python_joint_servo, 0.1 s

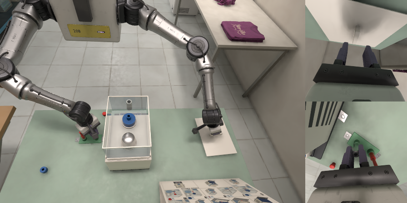R joints 78 12 -110 84 72 -56 -145, 528 19 78, 15 15 -98, 71 -70 0, 16. L joints 80 57 -118 55 76 -60 105, 527 676 96, -4 47 -88, -100 -6 1, 42. Torso joints 316. Base. Camera 894 244 877, -58 10 -81, 6 99 8
right.servo_j([1.355, 0.216, -1.927, 1.467, 1.254, -0.978, -2.538])
right.gripper.move(0.016)
left.servo_j([1.388, 0.995, -2.067, 0.954, 1.318, -1.049, 1.830])
left.gripper.move(0.042)
torso.move(0.316)
base.move(0.000, 0.000, 0.000)

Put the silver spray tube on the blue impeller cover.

right.servo_j([1.382, 0.228, -1.913, 1.499, 1.270, -1.003, -2.533])
right.gripper.move(0.000)
left.servo_j([1.388, 0.994, -2.067, 0.953, 1.318, -1.049, 1.829])
